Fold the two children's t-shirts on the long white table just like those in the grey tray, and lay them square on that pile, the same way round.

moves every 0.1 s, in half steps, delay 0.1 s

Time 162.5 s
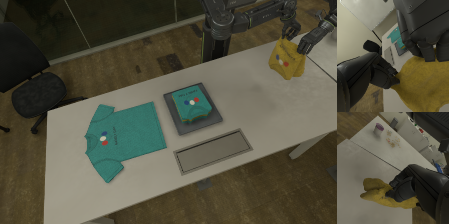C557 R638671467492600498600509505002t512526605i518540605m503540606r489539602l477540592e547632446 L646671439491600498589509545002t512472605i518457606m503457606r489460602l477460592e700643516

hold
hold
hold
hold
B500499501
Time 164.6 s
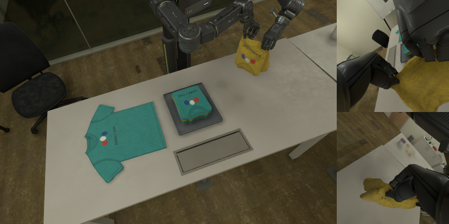C557 R588671475493600495593509536002t512526605i518541605m503540606r489539602l477540592e510632427 L605671451492600495570509571002t511472605i518457606m503457607r489460602l477460592e635643539

B483432542
B484434540
B485437538
B485440537
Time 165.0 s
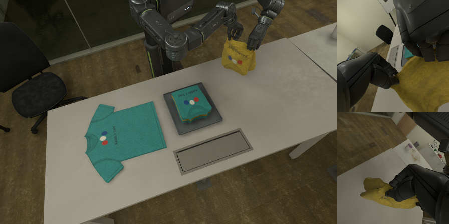C557 R568671473493600494588508547002t513526605i518541605m503540606r489539602l477540592e497632416 L587671452493600494561509579002t511472605i518457606m503457607r489460602l477460592e606643543

B486445535
B487449531
B488455528
B489461524
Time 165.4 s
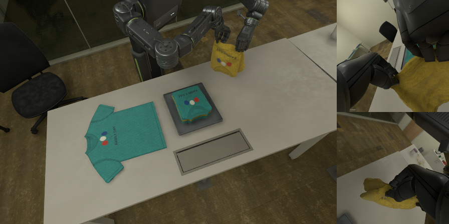C557 R552671470494600494583508556002t513526605i518541605m503540606r489539602l477540592e486632406 L573671450494600493553509585002t510472605i518457606m503457607r489460602l477460592e582643544

B491467520
B493474516
B495481512
B497488507
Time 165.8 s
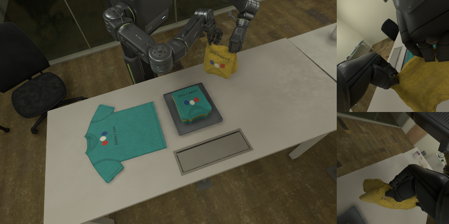C557 R543671468494600494579508560002t513526605i518541605m503540606r489539602l477540592e481632399 L565671449494600493548509587002t510472605i518457606m503457607r489460602l477460592e568643543

hold
hold
hold
hold
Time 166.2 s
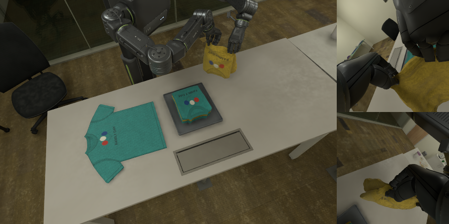C557 R542671467494600494579508561002t513527605i518541605m503540606r489539602l477540592e480632398 L564671449494600493547509588002t510472605i518457606m503457607r489460602l477460592e565643542

hold
hold
hold
hold
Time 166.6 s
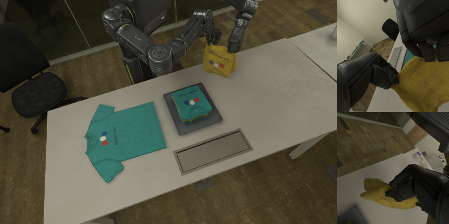C557 R542671468494600493579508561002t513527605i518541605m503540606r489539602l477540592e480632398 L564671449494600493547509588002t510472605i518457606m503457607r489460602l477460592e565643543

hold
hold
hold
hold
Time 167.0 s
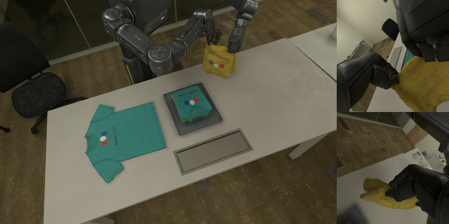C557 R542671468494600493579509561002t513527605i518541605m503540606r489539602l477540592e480632398 L564671449494600493547509588002t510472605i518457606m503457607r489460602l477460592e565643542

hold
hold
hold
hold
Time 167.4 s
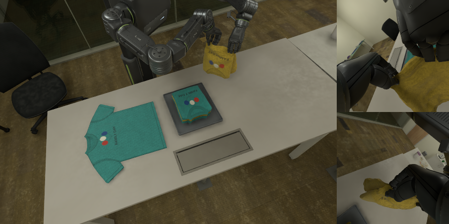C557 R542671468494600493579509561002t513527605i518541605m503540606r489539602l477540592e480632398 L564671449494600493547509588002t510472605i518457606m503457607r489460602l477460592e565643542

R493498493500496500500 L495498493500496500500
R490498485500492500500 L494498487500492500500
R487498478500490500500 L492498481500490500500
R485498472500490500500 L491498479500490500500
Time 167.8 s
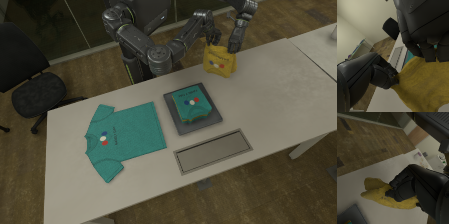C557 R541671466494600493577509563002t513527605i518541605m503540606r489539602l477540592e479632397 L564671448494600493545509589002t510472605i518457606m503457607r489460603l477460592e565643542

R484500468500490500500 L489498474500490500500
R481500461498488500500 L490498470498490500500
R478500455498486502500 L488498466498486500500
R475498446498484502500 L485498460498484500500
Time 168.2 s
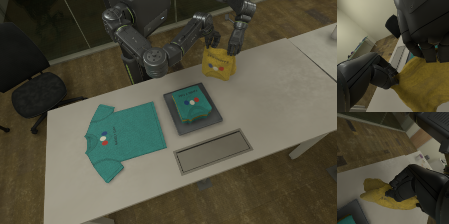C557 R539671461495600493573509567002t513527605i518541605m503540606r489539602l477540592e475632394 L563671444494600492540509591002t510472605i518457606m503457607r489460603l477460592e565643540

R472498438498482502500 L482498453498482500500
R471498430498480502500 L481498447498478500500
R468500419498476502500 L479498441496476501500
R465500411496474503500 L478498437496474501500
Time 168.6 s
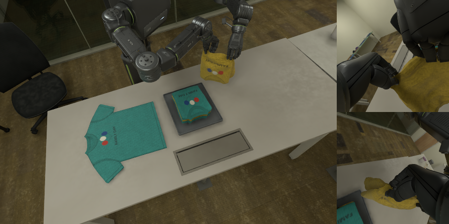C557 R535671450495599491566510574001t514527605i518541605m503540606r489539602l477540592e468632389 L561671436495599491530510595002t510472605i518457606m503457607r489460603l477460592e565644535

R462500404494472503500 L475498430494472501500
R461498398494470503500e443490473 L473498426494470501500
R459500392492468503500e443472473 L471500424492466503500m501514492
R458500388492466503500e445460475 L470498422490466503500t508462479
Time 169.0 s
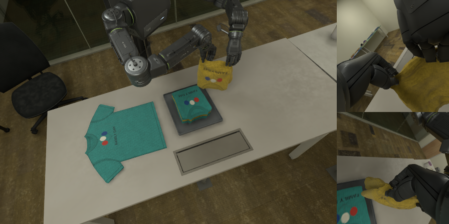C557 R530671434495599487553513584001t514527605i518541605m503540606r489539602l477540592e458632384 L557671424495599488514513598002t509472605i518457606m503457607r489460603l477460592e564645527

R458500386490464503500e448444477 L468498421490464503500
R460498386490464503500e456440482 L466498419488464500500e478506433
R462498386490466503500e463438489 L468500421488464500500e482504453
R464498388490466503500e471440492 L468500423488466500500e470508432
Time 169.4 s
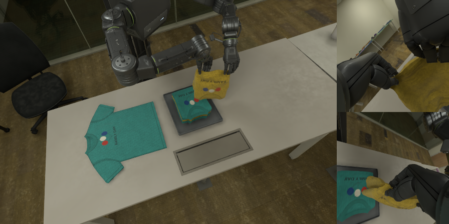C557 R524672415497598481535518592001t515527605i518541605m502540606r489539602l477540592e449624380 L553671411497598482494518598002t509471604i518457606m504456607r488459603l477460592e561646516

R465502393488466502500e476444497 L467502427488466500500
R469504397486468500500i497478488e480450499 L468504431486468500500
R470506403484470500500e490458501 L470506436484470498500
R473506412484472500500e492462503 L471506442484472498500
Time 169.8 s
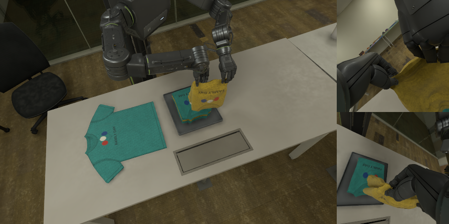C557 R519672397501597475518524595001t515527605i518542605m503540606r489539602l477540592e444615379 L548672398500597475476525594002t508471604i518457606m504456607r488459603l477460592e556648506

R476506420486474500500e496468503 L474508448486474498500
R479506429486476500500e498478504 L476508455486476498500
R482506437486480498500e496488501 L481506459488478496500
R485506446488482498500e498492502 L482506465488480496500
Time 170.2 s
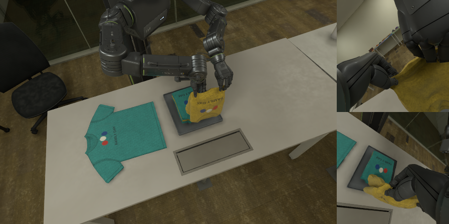C557 R515674384506595469504531595001t515527605i518542605m503540606r489539602l477540592e443610379 L544673389505595468464532588002t508471604i518457606m504456607r488459603l477460592e550651498

R486504454490484499500e500490502 L484506470490484497500
R489502462490486499500e502490502 L485504476490486499500
R490502468492488499500 L486502480492488499500
R491502475492490499500 L490502485492490499500
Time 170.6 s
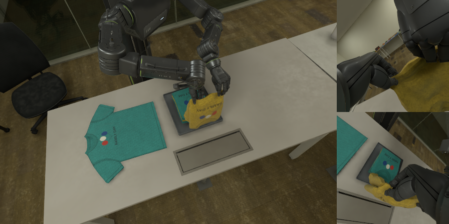C557 R513675376510593464496536593001t515528605i518542605m503540606r489539602l477540592e442608379 L541675383510593464456537582002t507471604i518458606m504456607r488459603l477460592e545653492

R493502479494492499500 L492502487494492497500
R494502483494494499500 L493502489496494498500
R495500489
L498500500498498500500
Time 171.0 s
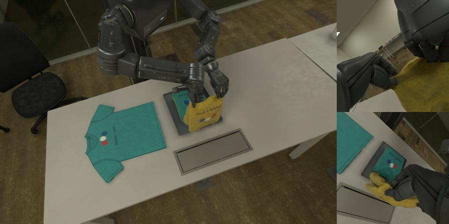C557 R512675371512592462492539592001t515528605i518542605m503540606r489539602l477540592e441608379 L540675380512592462453539579002t507471604i518458606m504456607r488459603l477460592e542655490

L500498502
R500498502
L499498504
hold
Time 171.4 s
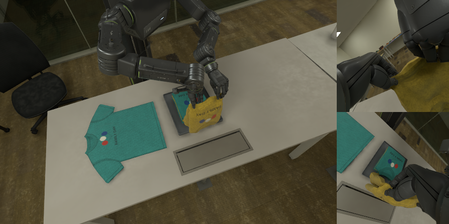C557 R512675371512591461492540591001t515528605i518542605m503540606r489539602l477540592e441608379 L540675380512591461452540578002t507471604i518458606m504456607r488459603l477460592e541655489

hold
hold
hold
hold
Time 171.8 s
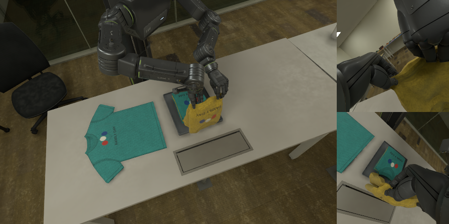C557 R512675371512591461492540591001t515528605i518542605m503540606r489539602l477540592e441608379 L540675380512591461452540578002t507471604i518458606m504456607r488459603l477460592e541655489

hold
hold
hold
hold
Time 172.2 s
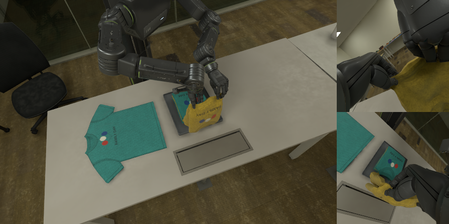C557 R512675371512591461492540591001t515528605i518542605m503540606r489539602l477540592e441608379 L540675380512591461452540578002t507471604i518458606m504456607r488459603l477460592e541655489

hold
hold
hold
hold
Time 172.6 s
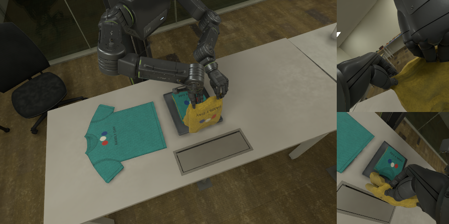C557 R512675371512591461492540591001t515528605i518542605m503540606r489539602l477540592e441608379 L540675380512591461452540578002t507471604i518458606m504456607r488459603l477460592e541655489

hold
R499504504 L499504504
R499510504498500498500 L501510504
R499516504 L501518504498500498500
R499520504 L501520504
R499522506 L501522506
